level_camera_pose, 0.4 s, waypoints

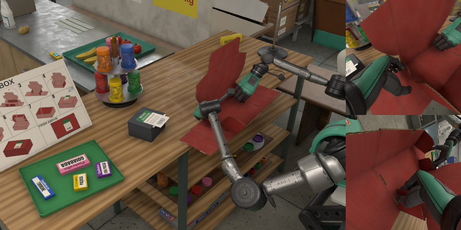R 307 913 1404, -35 89 29, -44 11 -89, 1, tips 19 27 125, 20 43 123, 4 43 124, -12 46 121, -28 49 109. L 158 871 1201, 38 88 28, 50 6 -86, 56, tips 15 -11 124, 19 -81 125, 4 -83 125, -12 -84 122, -27 -86 109. Base. Camera 1820, 0 58 82, 100 1 0
R577728601465589529456511411001t500500500i500500500m500500500r500500500l500500500 L539718550538588528550506414056t500500500i500500500m500500500r500500500l500500500 B500500500

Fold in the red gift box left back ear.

R576732602465590527456510411000t497514497i500499499r500499499 L547720561521590539555522419057t500499500i503497501
